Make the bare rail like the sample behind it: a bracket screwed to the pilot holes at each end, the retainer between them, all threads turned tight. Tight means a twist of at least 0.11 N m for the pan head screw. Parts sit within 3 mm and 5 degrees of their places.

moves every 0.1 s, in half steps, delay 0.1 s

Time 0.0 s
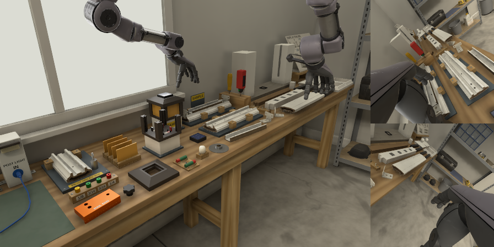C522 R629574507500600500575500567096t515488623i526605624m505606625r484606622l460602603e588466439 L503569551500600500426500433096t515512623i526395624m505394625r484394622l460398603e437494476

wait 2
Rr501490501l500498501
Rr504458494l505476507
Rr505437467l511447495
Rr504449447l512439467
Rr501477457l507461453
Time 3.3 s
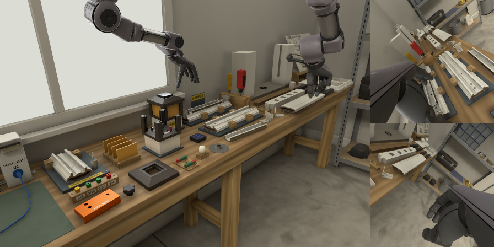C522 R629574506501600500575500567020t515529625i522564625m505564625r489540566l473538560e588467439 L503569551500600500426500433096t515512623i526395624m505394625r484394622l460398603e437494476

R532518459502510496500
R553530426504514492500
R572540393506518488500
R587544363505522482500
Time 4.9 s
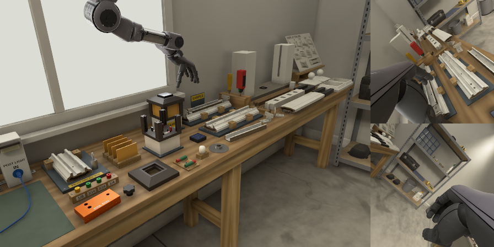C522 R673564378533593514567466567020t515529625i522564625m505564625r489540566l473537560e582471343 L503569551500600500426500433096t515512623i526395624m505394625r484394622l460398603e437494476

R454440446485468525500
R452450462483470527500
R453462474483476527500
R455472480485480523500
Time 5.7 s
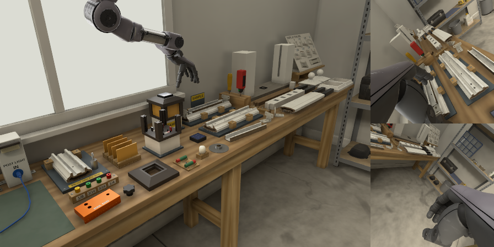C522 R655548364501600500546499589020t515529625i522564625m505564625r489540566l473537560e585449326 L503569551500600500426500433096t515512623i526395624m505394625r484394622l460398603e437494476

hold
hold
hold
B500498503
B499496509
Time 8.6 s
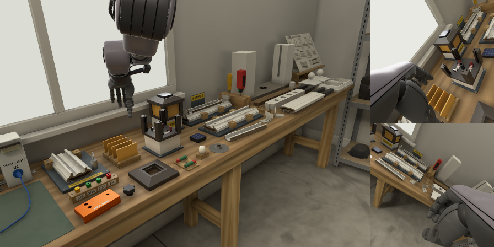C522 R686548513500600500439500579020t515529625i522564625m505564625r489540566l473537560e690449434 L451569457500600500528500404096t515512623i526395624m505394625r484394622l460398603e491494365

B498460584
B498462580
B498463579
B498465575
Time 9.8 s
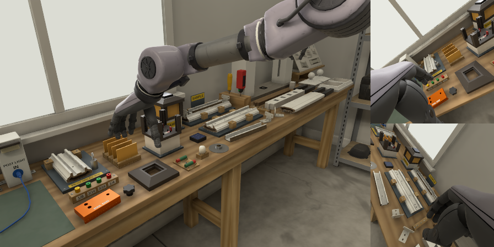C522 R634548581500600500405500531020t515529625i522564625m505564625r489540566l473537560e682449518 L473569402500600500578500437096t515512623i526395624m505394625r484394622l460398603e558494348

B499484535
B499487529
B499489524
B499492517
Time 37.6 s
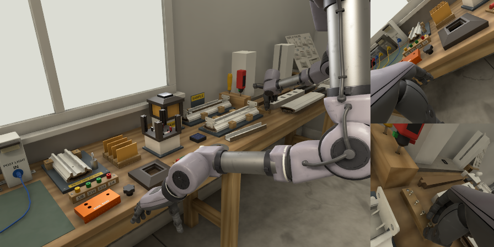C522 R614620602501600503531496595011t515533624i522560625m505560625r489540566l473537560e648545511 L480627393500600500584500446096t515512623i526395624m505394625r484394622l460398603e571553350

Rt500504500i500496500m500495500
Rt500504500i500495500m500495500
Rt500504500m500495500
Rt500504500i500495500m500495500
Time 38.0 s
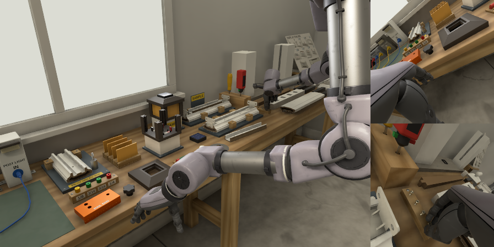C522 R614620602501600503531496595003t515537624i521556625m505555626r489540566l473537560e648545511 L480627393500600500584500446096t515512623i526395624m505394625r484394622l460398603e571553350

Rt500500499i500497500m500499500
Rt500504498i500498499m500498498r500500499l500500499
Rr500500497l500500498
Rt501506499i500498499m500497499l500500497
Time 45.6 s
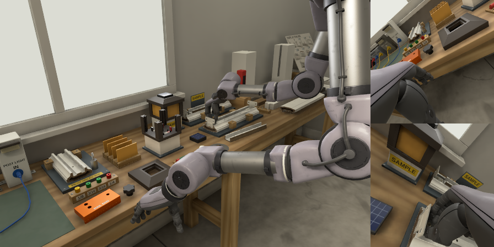C522 R531613543500600496446504584014t515532624i522561625m505561625r489540566l473537559e607556473 L480627393500600500584500446096t515512623i526395624m505394625r484394622l460398603e571553350

R525456521
R546454542t500499500
R566462559500504500500
R577472569502508498500
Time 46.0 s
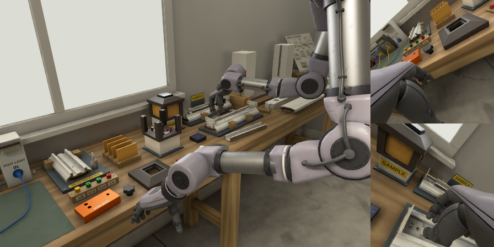C522 R540604551500600496446503584016t515531624i522563626m505563625r489540566l473537559e614557478 L480627393500600500584500446096t515512623i526395624m505394625r484394622l460398603e571553350

R583482575502514498500
R583490575502520500500
R585496577502522500500
R587498579502524500500
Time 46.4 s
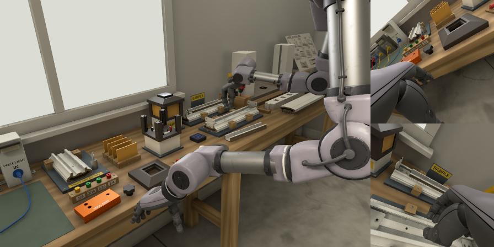C522 R558601567500600497458503591017t515531624i522563626m505563625r489540566l473537559e630555492 L480627393500600500584500446096t515512623i526395624m505394625r484394622l460398603e571553350

R585498577502524500500
R585498575502522498500
R587498577502522498500
R585496575502522500500
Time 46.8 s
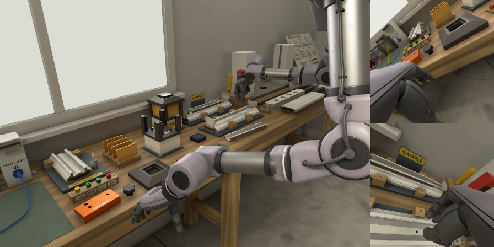C522 R578601585500600498476502597017t515531624i522563626m505563625r489540566l473537559e643549505 L480627393500600500584500446096t515512623i526395624m505394625r484394622l460398603e571553350

R585498575504524500500
R585498573504524500500
R581508565504530500500
R574518553504538498500
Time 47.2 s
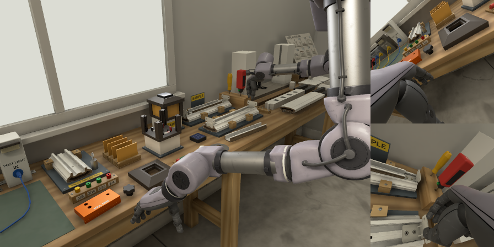C522 R596601600500600501496499600017t515531624i522563626m505563625r489540566l473537559e653541515 L481628394500600500584500446096t515512623i526395624m505394625r484394622l460398603e571553350

R565530538504544498500
R561534530504548500500
R549530522504542500500
R533522515504528498500
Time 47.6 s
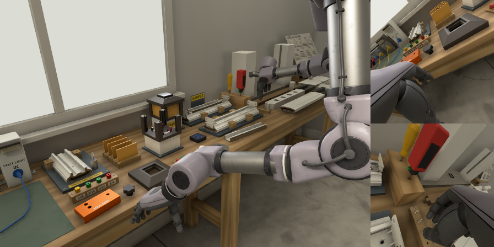C522 R607607606500600502524498597017t515531624i522563626m505563625r489540566l473537559e650542516 L481627393500600500584500446096t515512623i526395624m505394625r484394622l460398603e571553350

R516512507502516498500
hold
hold
hold
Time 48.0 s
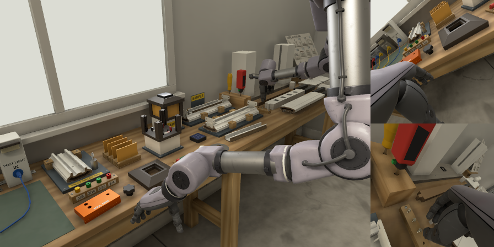C522 R609609607501600503531497595017t515531624i522563626m505563625r489540566l473537559e648542516 L481628393500600500584500446096t515512623i526395624m505394625r484394622l460398603e571553350

R498518500
R498536500
R498544498
R500540498
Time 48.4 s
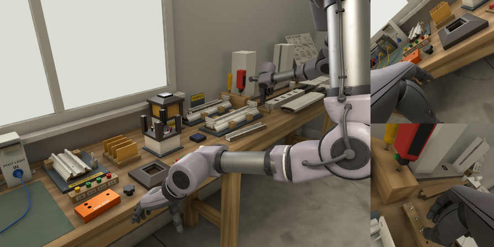C522 R609616607501600503531497595017t515531624i522563626m505563625r489540566l473537559e644544515 L480627393500600500584500446096t515512623i526395624m505394625r484394622l460398603e571553350

R500532500
R500524500
R500512500
hold
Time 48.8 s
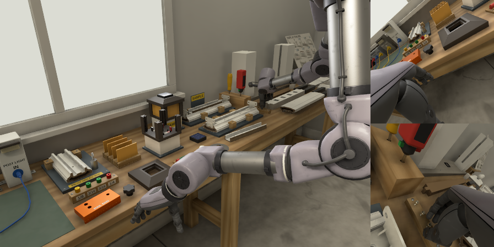C522 R609620607501600503531497595017t515531624i522563626m505563625r489540566l473537559e640545515 L480627393500600500584500446096t515512623i526395624m505394625r484394622l460398603e571553350

hold
Rt500502500i500498500m500498500
Rt500506500i499494500m500495500
hold
R500502500t500505500i499494500m500495500
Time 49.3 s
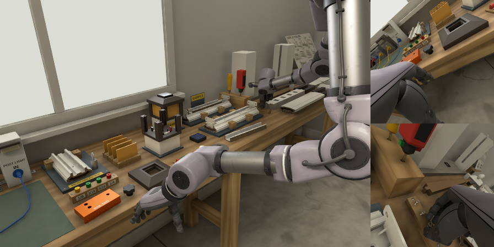C522 R609620607501600503531497595007t515536625i521557626m505558625r489540566l473537559e640545515 L480627393500600500584500446096t515512623i526395624m505394625r484394622l460398603e571553350

Rt500505500i499494500m500495500
Rt500505500i499494500m500495500
Rt500501500m500497500
Rt501505498i500497498m500498499r500500499
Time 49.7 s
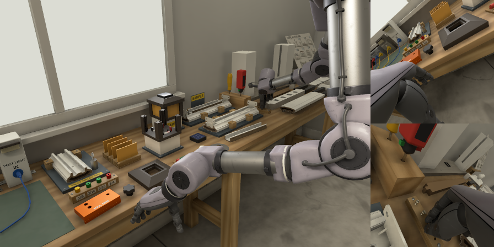C522 R609620607501600503531497595002t515538625i521553626m505555626r489540566l473537559e640545515 L480627393500600500584500446096t515512623i526395624m505394625r484394622l460398603e571553350

Rr500500497l500501498
Rt501509498i500497499m500496499l500500498
Rt500507498m500496498r500500497l500500497
Ri500495499m500495498r500501498l500500498
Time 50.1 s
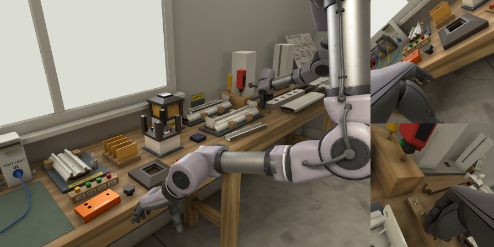C522 R609620607501600503531497595000t515539625i521553626m505555626r489540562l473538556e640545515 L480627393500600500584500446096t515512623i526395624m505394625r484394622l460398603e571553350

hold
R500496500
R500480500
R500462500500498500500
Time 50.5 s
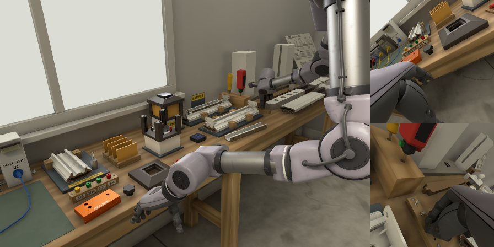C522 R609618607501600503531497595000t515539625i521552626m505555626r489541561l473538556e641545515 L480627393500600500584500446096t515512623i526395624m505394625r484394622l460398603e571553350

R496446500500488500500
R492436498498474500500
R484426495496460500500
R476424489494450500500
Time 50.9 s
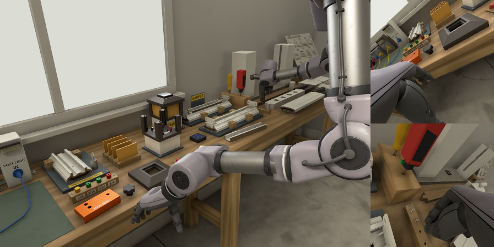C522 R607605606501600502514497599000t515539625i521552626m505555626r489541561l473538556e653540517 L480627393500600500584500446096t515512623i526395624m505394625r484394622l460398603e571553350

R457444476494446502500
R439470464496446502500
R426490453498448502500
R422500447498454504500
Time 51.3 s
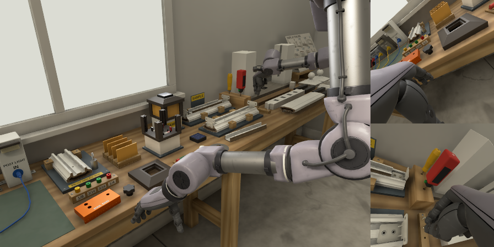C522 R596597599500600500475500597000t515539625i521552626m505555626r489541561l473538556e660536518 L480627393500600500584500446096t515512623i526395624m505394625r484394622l460398603e571553350

R420506439494466508500
R419510433490480512500
R419512429487488515500
R415512427487490515500i500498499r500500499l500501499
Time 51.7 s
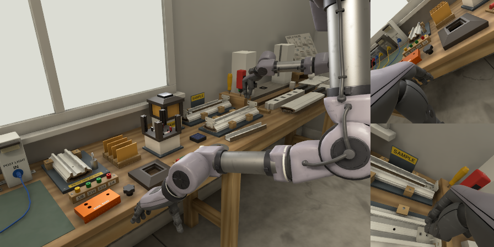C522 R578599585493600494458503591000t515539625i521552626m505555626r489541561l473538556e653543511 L481627393500600500584500446096t515512623i526395624m505394625r484394622l460398603e571553350

R415514427487490515500
R417514427487490515500
R419514427487492515500
R419514427489492514500
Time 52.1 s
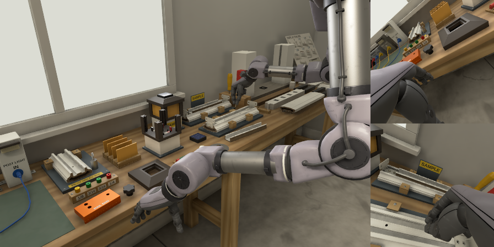C522 R560602569484597484451506587000t515539625i521552626m505555626r488541560l473539555e642551501 L481627393500600500584500446096t515512623i526395624m505394625r484394622l460398603e571553350

R417514425489490514500
R419516429486490513500
R425524433488492512500
R438530444492494510500
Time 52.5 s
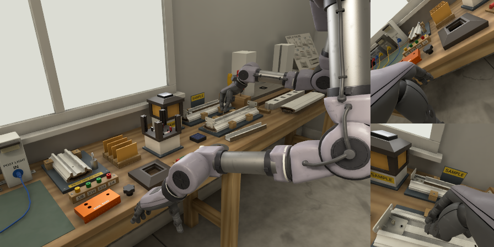C522 R543605553476594474445509583000t515539625i521552626m505555626r488541560l473539555e629556491 L480627393500600500584500446096t515512623i526395624m505394625r484394622l460398603e571553350

R456532460
R473530477
R488518490
hold
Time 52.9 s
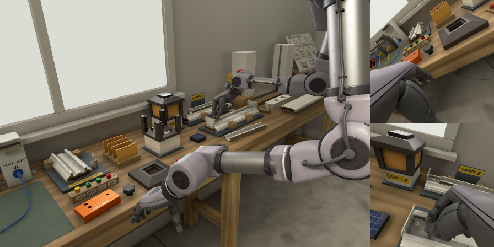C522 R536611547474593472444509582000t515539625i521552626m505555626r488541560l473539555e622557485 L480627393500600500584500446096t515512623i526395624m505394625r484394622l460398603e571553350

hold
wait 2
R500506500
R500510502
R500510502
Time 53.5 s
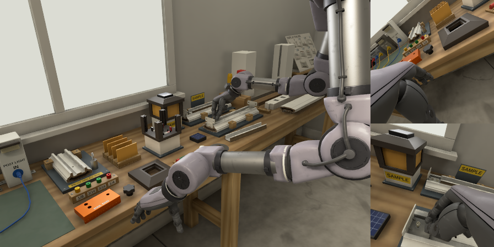C522 R536612547474593472444509582000t515539625i521552626m505555626r488541560l473539555e622557486 L480627393500600500584500446096t515512623i526395624m505394625r484394622l460398603e571553350

R500508502
hold
R500504500
R500502500502500496500
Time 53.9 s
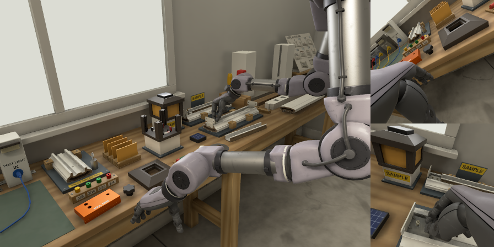C522 R536613548474593472444509582000t515539625i521552626m505555626r488541560l473539555e622557486 L480627393500600500584500446096t515512623i526395624m505394625r484394622l460398603e571553350

R500500500506500492500
R498498496511500486500
R494500492517500479500
R490500490521500477500
